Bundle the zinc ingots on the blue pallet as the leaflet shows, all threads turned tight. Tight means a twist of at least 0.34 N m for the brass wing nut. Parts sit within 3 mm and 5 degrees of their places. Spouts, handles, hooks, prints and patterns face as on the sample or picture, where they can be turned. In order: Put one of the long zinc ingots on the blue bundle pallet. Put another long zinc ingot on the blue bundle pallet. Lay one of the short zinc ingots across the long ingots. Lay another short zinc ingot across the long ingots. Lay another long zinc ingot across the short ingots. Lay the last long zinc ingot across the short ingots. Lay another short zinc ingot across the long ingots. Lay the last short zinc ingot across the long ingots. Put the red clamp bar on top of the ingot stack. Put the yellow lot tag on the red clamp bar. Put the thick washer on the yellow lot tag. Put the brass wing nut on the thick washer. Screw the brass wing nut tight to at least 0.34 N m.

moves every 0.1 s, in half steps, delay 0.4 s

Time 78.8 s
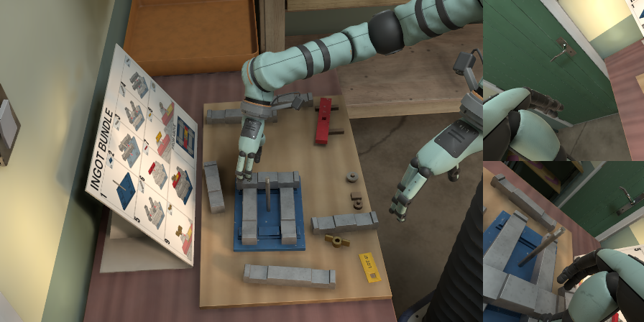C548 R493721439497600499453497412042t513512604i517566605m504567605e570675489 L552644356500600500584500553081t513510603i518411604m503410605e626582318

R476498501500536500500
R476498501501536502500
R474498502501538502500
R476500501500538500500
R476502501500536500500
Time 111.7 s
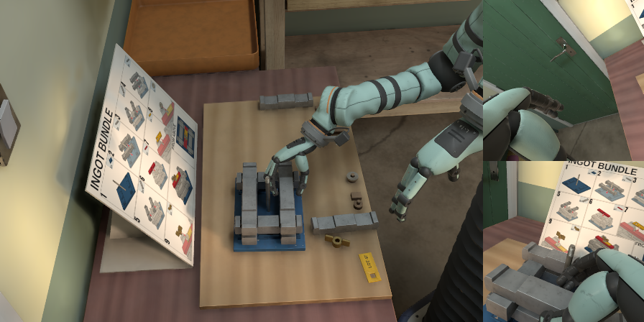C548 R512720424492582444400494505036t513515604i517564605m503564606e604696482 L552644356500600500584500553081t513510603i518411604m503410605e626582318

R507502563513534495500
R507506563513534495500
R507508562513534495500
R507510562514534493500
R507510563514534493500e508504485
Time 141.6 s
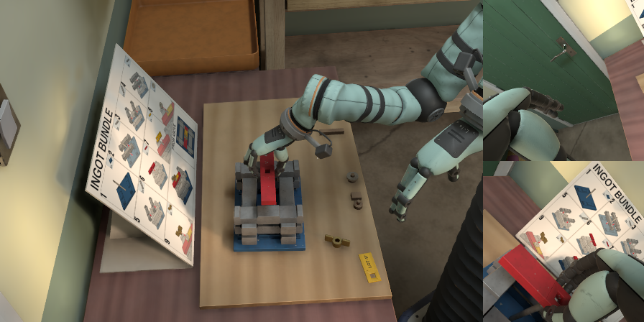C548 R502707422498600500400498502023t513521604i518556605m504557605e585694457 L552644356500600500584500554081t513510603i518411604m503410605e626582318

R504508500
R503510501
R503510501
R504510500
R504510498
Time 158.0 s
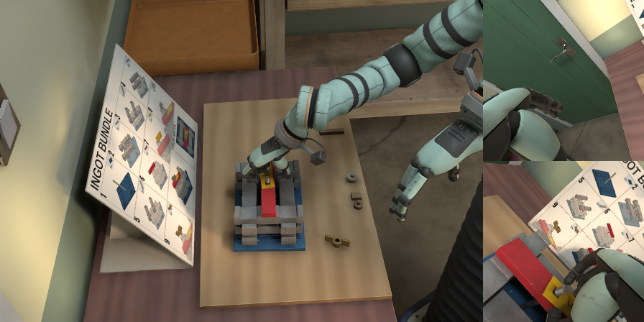C548 R502716424505600499400505496021t513516591i514562591m505536559e576686476 L552644356500600500584500553081t513510603i518411604m503410605e626582318

R502488499
R502476499
R502460499
R500444500e482488496
R500444500502500499500e479486495
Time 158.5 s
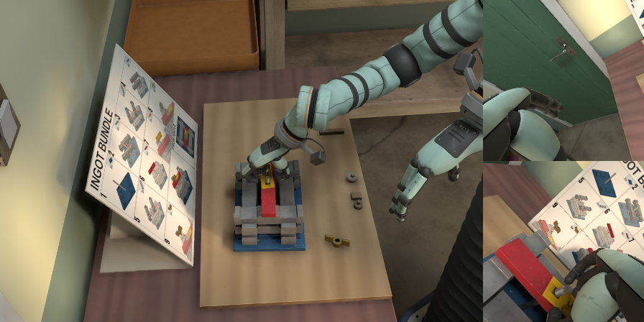C548 R502715424505600499400505496021t513516591i514562591m505536562e576686476 L552644356500600500584500553081t513510603i518411604m503410605e626582318

R502452499
R502466499
R502484499
hold
hold
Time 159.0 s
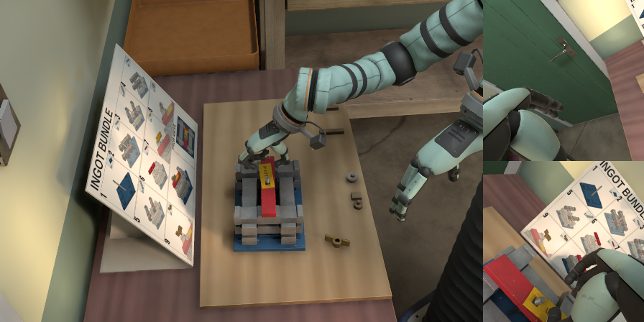C548 R501703424505600500400505496021t513516591i514562591m505536562e572684475 L552644356500600500584500553081t513510603i518411604m503410605e626582318

hold
Rt501498503i500503505m500500504
Rt501492510i500511512m499502518
Rt501482513i501521513m498519536
Rt502477509i503522507m499546538
Rt500481504i505514502m499546526
Rt498489500i504506499m500534508
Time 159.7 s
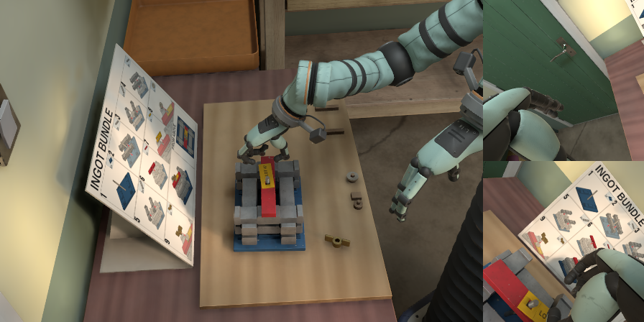C548 R501702424505600500400505496025t514514594i513566597m505536567e572684474 L552644356500600500584500553081t513510603i518411604m503410605e626582318

Ri502502500m500518500
hold
hold
R518502504501504502500t500502501i500494501m500496500
R536510513501508502500t500508501i500488501m500490500
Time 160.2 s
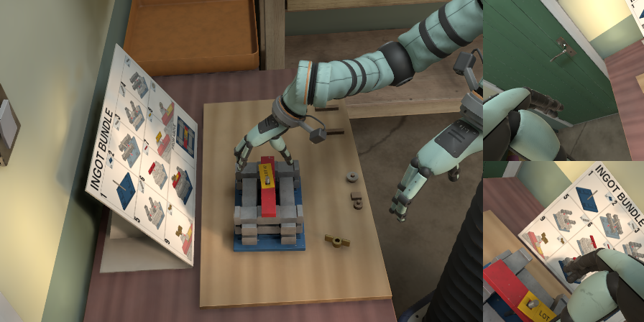C548 R501702424505600500400505496081t513490603i518589604m503586605e572684474 L552644356500600500584500553081t513510603i518411604m503410605e626582318

R558520522499512503500t500511501i500488501m500488500
R575528529499516503500t500512501i500488500m500488500
R583532532501518502500i500489500m500488500
R588536532501518502500t500506499i500489500m500488500
R588536532501518502500t500503498i500496500m500495500e581522531
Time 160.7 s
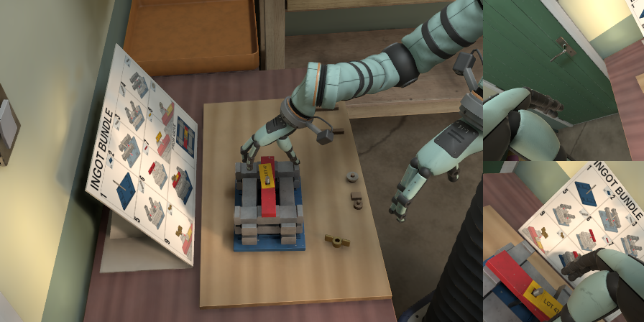C548 R510706428503600500400503504069t513497604i518577605m503579605e578687477 L552644356500600500584500553081t513510603i518411604m503410605e626582318

R586536533502518504500t500507499i500496500m500495500e581514531
R585536531502518504500t500499500m500499500e583510527
R585538531501518502500t500504500i500494499m500496499e582506526
R577542528503518501500t500502500i500499500m500498500e576498527
R565546526503514501500t500504500m500499500e562494525
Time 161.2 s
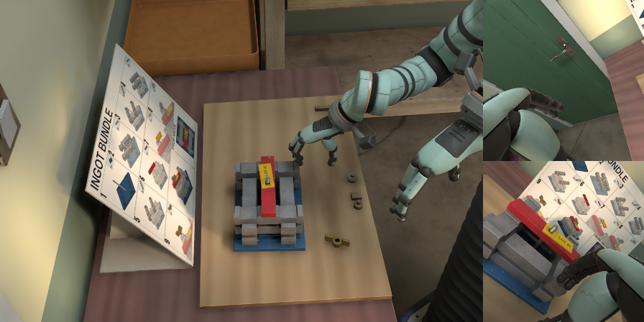C548 R533716437500600500402500521046t513508604i518566606m504567605e601695486 L552644356500600500584500553081t513510603i518411604m503410605e626582318

R541544515500508500500t500505500e537492520
R519538506500504500500t500502500i500499500e513496512
R505520502t500505500i500496500m500498500
Rt500501500i500499500m500499500
Rt500502500i500501500m500501500
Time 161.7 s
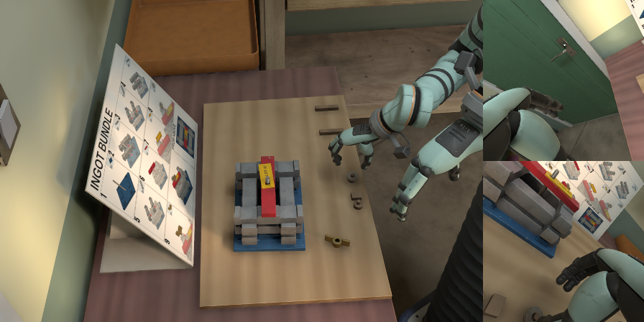C548 R549729444498600501406498533041t513511605i518564606m504565605e619694493 L553644356500600500584500553081t513510603i518411604m503410605e626582318

Rm500501500
R504498498
R504508498
R502518499
R502522499
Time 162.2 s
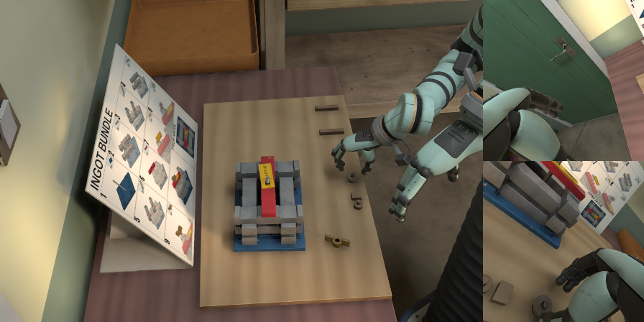C548 R549731444498600501406498533038t513514605i518564605m504565605e620694494 L552644356500600500584500553081t513510603i518411604m503410605e626582318

R504522498
R504512498
hold
hold
Rt500503500i500497500m500497500
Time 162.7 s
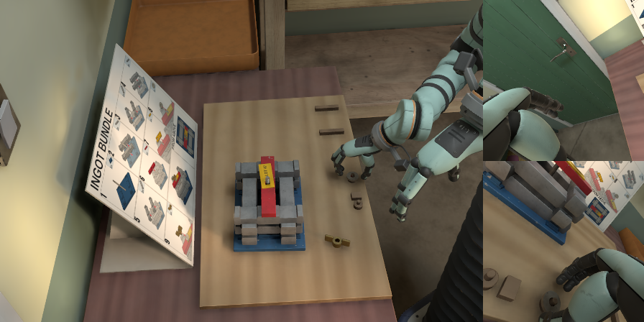C548 R550736444498600501406498533038t513514605i518564605m504565605e620693494 L552644356500600500584500553081t513510603i518411604m503410605e626582318

Rt500505500i500495500m500495500
Rt500505500i500494500
Rt500505500i500494500m500495500
Rt500505500i500494500m500495500
Rt500505500i500494500m500495500
Rt500505500i500494500m500495500
